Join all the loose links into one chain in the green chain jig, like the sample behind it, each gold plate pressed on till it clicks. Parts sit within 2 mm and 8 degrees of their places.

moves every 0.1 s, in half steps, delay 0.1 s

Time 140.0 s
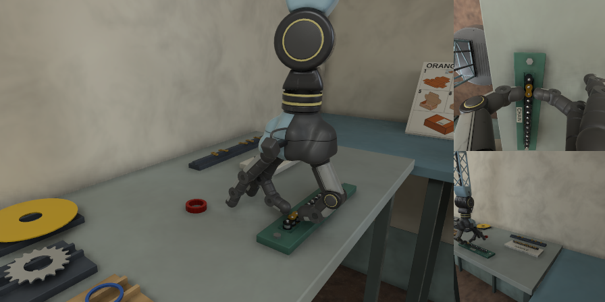C517 R529565371500600499424500564018t500478658i530613666m500519660r470616664e551382362

R484466544500484500500i500509493r500505495
R467482582500470500500t500503500i500506495m500498500r500504496
R455496609500460500500t500502500i500502498m500498499r500504496e538524580
R452498620500456500500t500504499i500495504m500495498r500502499
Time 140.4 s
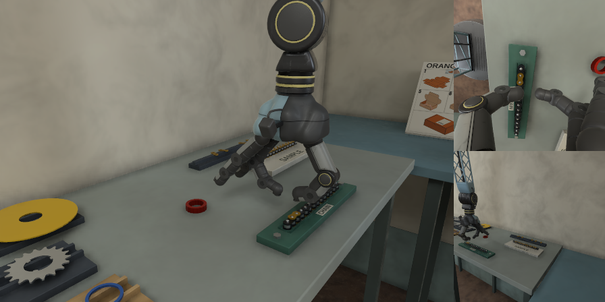C517 R525559379500600499417500556019t500478658i530623658m500520660r470619662e557380367

R453500622500454500500t500499500i500501499m500499500r500505495
R450500622501454502500t500501499i500500501m500497499r500504496
R450502622501456502500t500500501i500504497m500500501r500504496
R452500620501456502500t500501500i500501499m500498500r500501499
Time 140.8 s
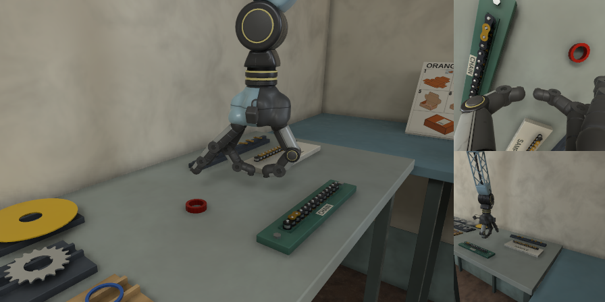C517 R513559407500600499402500522013t500480657i530623658m500516659r470623658e565390389

R453500622501456502500i500501499m500501501r500501499
R452500620501456502500
R452500620501456502500
R450500619501456502500
